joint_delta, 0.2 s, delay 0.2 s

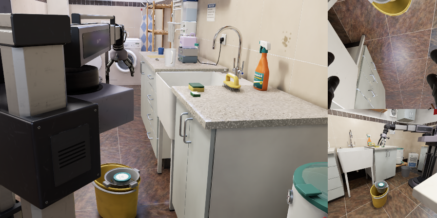R joints -35 145 187 0 -68 -90, 794 511 954, 31 21 -93, -56 83 0, 124, tips 18 -70 147, 18 70 147, -18 70 147, -18 -70 147. Torso joints 853. Camera -434 -616 1251, 79 53 -29, 56 -83 3

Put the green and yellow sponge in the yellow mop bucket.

R500500500500500499499t500500500i500500500m500500500r500500500 T506
